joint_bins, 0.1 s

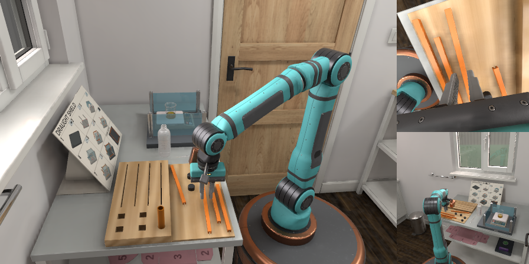R joints -52 -7 117 0 70 118, 369 395 866, 0 0 -100, 92 40 0, 19. Base. Camera 154 1159 1572, 27 -82 -50, -95 -33 2

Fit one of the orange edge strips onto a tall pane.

128 128 128 128 128 128 43 128 128 128
